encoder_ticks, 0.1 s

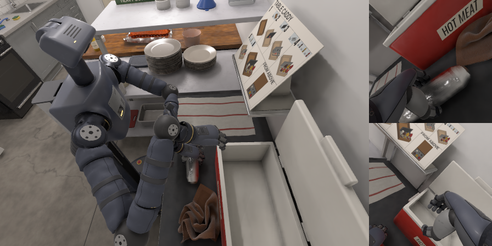R joints 56 62 -29 130 61 -91 43, 488 -257 301, 17 3 -98, 98 13 17, 44, tips 15 18 124, 21 76 125, 4 77 125, -12 77 122, -27 79 109. L joints 60 -10 -93 89 23 -92 90, 418 -192 28, 0 0 -100, -99 14 0, 60, tips 16 -7 125, 21 -83 125, 4 -83 125, -13 -83 122, -27 -80 109. Torso joints 761. Base. Camera 407 -580 848, 0 62 -78, 99 -11 -9
2687,2748,1718,3529,2742,1012,2542,44,15,18,124,21,76,125,4,77,125,-12,77,122,-27,79,109,2732,1933,994,3060,2315,997,3071,60,16,-7,125,21,-83,125,4,-83,125,-13,-83,122,-27,-80,109,761,0,0,2048

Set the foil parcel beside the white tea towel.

2682,2742,1708,3541,2733,1008,2550,44,15,17,124,21,77,125,4,77,125,-12,77,122,-27,79,109,2741,1949,1007,3087,2322,982,3066,45,15,-24,124,21,-74,125,4,-77,124,-12,-80,121,-27,-80,109,761,0,0,2048
